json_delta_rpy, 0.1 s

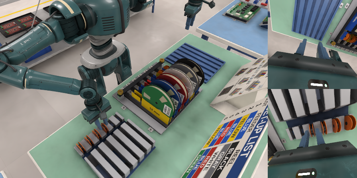R 362 -340 47, 21 -1 -98, 0 -100 1, 24. L 321 363 218, 1 1 -100, 11 -99 -1, 40. Base. Camera 733 -545 757, -44 48 -76, 73 68 1

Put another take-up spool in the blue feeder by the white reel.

{}
